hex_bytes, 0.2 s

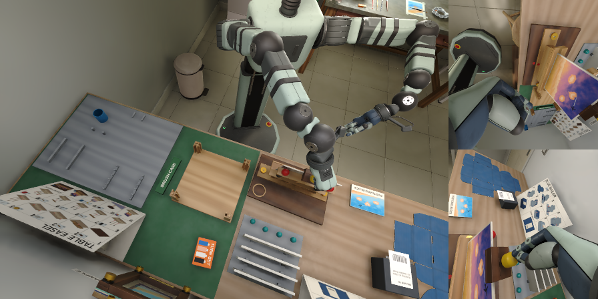R 313 630 195, 11 97 22, 42 16 -90, 0, tips 13 41 102, 19 39 104, 5 39 104, -8 36 48. L 483 678 383, -87 2 -49, 11 -97 -23, 0, tips 18 -37 68, 14 -40 105, 5 -37 63, -8 -34 56. Base. Camera 962, 3 91 42, 100 -3 0

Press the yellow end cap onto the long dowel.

8018156FD7D2802802FE780080080080080080080080080080080080080C7FD805800800800FFF800800800800800800800800800800800800800800800
